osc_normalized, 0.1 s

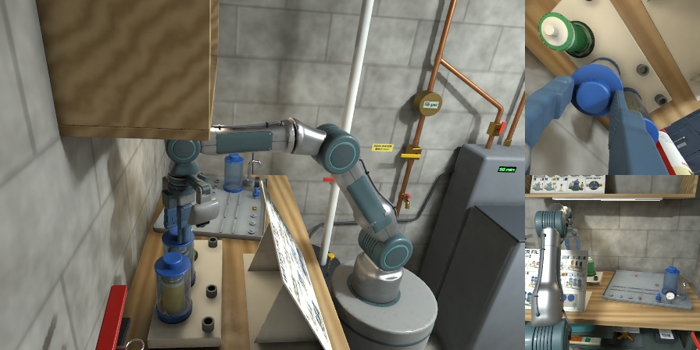R 497 404 193, 1 0 -100, -91 42 -1, 53. Base. Camera 51 1014 720, 34 -84 -42, -91 -40 7

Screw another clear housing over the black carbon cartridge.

[-0.001, -0.037, -0.003, -0.007, -0.003, 0.338, -0.17, 0.000, 0.000, 0.000]
